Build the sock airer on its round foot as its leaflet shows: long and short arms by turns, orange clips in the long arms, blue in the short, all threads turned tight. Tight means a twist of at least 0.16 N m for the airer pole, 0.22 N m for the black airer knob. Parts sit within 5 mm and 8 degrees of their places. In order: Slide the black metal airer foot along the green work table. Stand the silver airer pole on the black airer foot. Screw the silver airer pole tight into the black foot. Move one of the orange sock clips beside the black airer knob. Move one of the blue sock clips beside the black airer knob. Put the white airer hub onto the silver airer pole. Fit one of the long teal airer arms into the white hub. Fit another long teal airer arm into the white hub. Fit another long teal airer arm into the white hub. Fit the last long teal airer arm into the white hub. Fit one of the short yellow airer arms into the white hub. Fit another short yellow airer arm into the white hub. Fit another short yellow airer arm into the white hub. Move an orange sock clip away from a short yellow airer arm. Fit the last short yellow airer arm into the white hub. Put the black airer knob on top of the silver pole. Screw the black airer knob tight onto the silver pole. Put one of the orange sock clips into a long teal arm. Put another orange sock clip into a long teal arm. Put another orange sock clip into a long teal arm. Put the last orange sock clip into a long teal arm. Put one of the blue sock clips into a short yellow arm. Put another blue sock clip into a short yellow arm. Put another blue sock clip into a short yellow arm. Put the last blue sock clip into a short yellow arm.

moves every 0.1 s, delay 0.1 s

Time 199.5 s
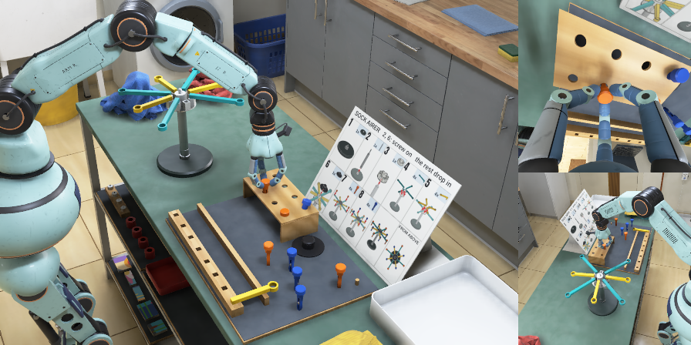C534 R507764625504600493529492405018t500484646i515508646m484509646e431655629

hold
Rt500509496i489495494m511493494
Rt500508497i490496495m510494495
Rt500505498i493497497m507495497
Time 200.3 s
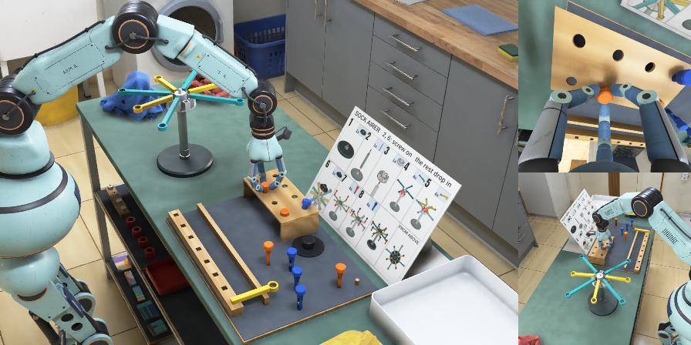C534 R507766625504600493528492404021t500483647i515509646m482510646e431656629

R500489500500499501500t500493500i505503500m495503500
R500478499500498501500t500495500i504502500m497502500
R499474490500489502500t500498500m500501500
R498476479500478503500m501499500
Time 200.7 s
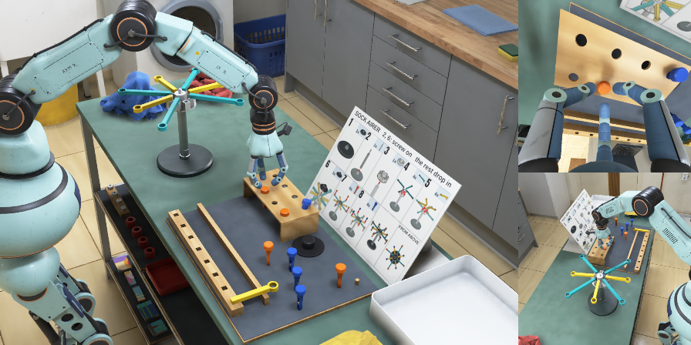C534 R507761625504600493530492405032t500476647i520512646m478512646e430654629

R496488467500465503500m501499500
R495500459500455504500
R495505454500451504500
R495507454500450504500
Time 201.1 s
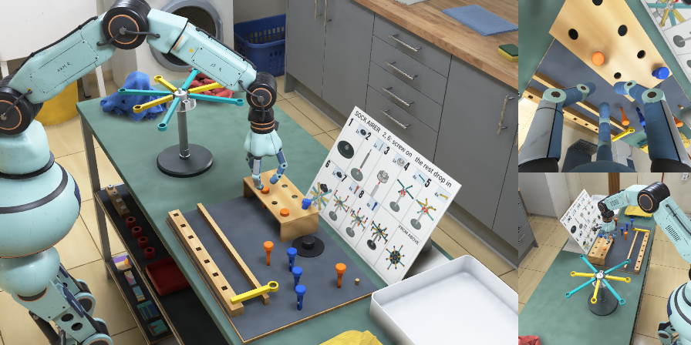C534 R505755612502600494572495431032t500476647i521512646m479512646e428651622

R494507454500450503500
R494507454500449503500
R494506453500449503500
R494506453500449503500
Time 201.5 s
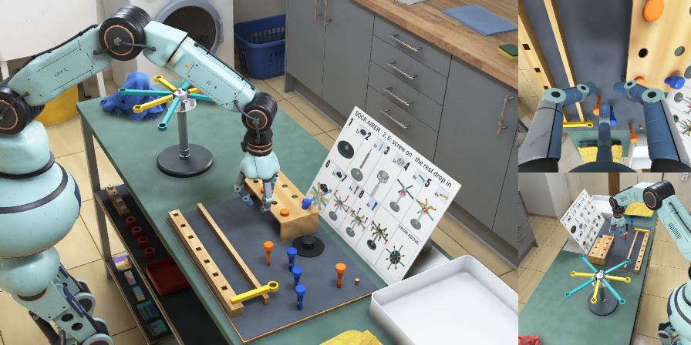C534 R503758592500600496600500500032t500476647i521512646m479512646e429653612

R494507453500449503500
R494507455500450503500
R494507454501449503500
R495506454501449503500
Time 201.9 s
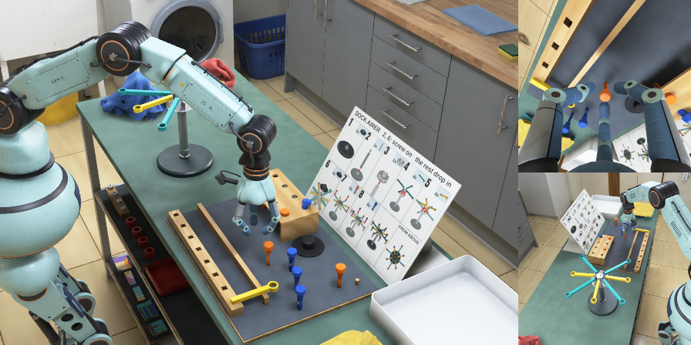C534 R500761571498600496572504569032t500476647i521512646m479512646e429658601

R495506453501449503500
R494507454502449503500
R494509456502449503500
R495512459502452502500
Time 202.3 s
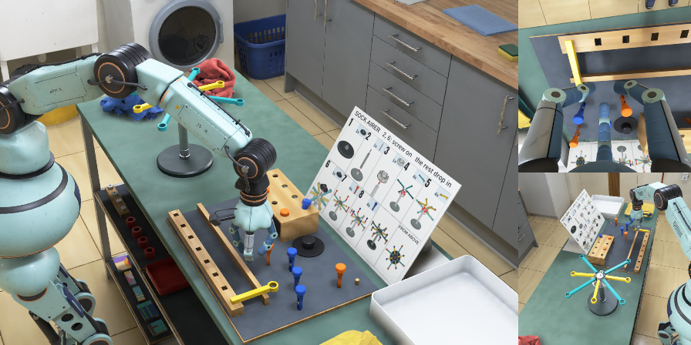C534 R498764551496600497504503600032t500476647i521512646m479512646e430667590

R497517472501469501500
R498520486500486501500
R499514495500495501500
hold
